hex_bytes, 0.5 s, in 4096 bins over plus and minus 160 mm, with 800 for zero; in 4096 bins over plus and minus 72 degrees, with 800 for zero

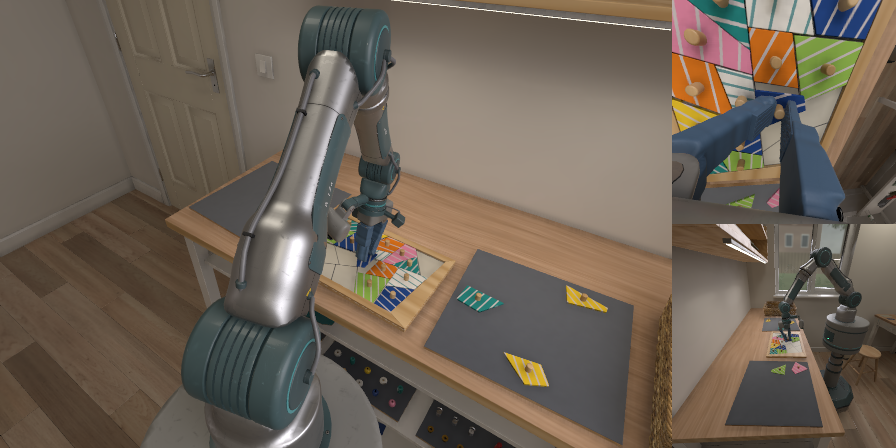R 64 690 747, -12 99 -11, -70 -16 -70, 12. Base. Camera 1580, 0 62 78, 100 1 0

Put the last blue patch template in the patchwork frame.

7FB7D78D97FE800807E60800800800
